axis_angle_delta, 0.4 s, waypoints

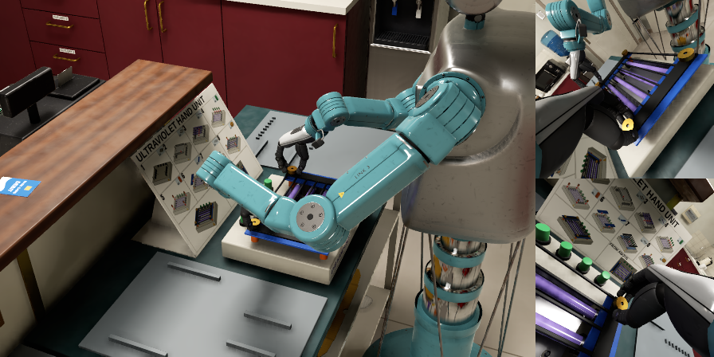R 459 -45 114, 0 0 -100, 99 -11 0, 22, tips 14 30 124, 24 66 125, 6 66 125. L 460 206 115, 0 0 -100, 22 98 0, 21, tips 17 -30 124, 24 -65 125, 6 -67 125. Base. Camera -67 1319 1070, 33 -76 -56, -92 -39 -2

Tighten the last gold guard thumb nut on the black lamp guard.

right position: 0.0 -0.1 0.2; rotation: 0.00 0.00 1.00 53.3; gripper: 2.3; thumb: 0.0 0.0 0.0; index: 0.0 0.0 -0.1; middle: 0.0 0.1 -0.1
left position: -0.2 -0.1 0.1; rotation: 0.00 0.00 1.00 53.2; gripper: 2.1; thumb: 0.0 -0.1 0.0; index: 0.0 -0.1 0.0; middle: 0.0 0.0 0.0
